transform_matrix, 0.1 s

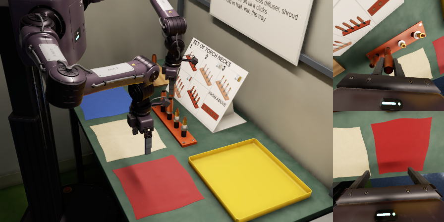R 400 -244 161, 0 0 -100, 49 -87 0, 110. L 482 119 167, 0 0 -100, -10 -100 0, 27. Base. Camera 550 -1287 970, -5 84 -54, 100 8 3
right matrix: 0.874 0.486 0.001 0.400 0.486 -0.874 0.001 -0.244 0.001 -0.001 -1.000 0.161; gripper: 0.110
left matrix: 0.995 -0.098 -0.003 0.482 -0.098 -0.995 0.003 0.119 -0.003 -0.003 -1.000 0.167; gripper: 0.027
base: 0.000 0.000 0.000

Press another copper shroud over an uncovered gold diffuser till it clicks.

right matrix: 0.874 0.486 0.001 0.400 0.486 -0.874 0.001 -0.244 0.001 0.000 -1.000 0.161
left matrix: 0.995 -0.099 0.002 0.500 -0.099 -0.995 0.001 0.083 0.002 -0.001 -1.000 0.168; gripper: 0.024
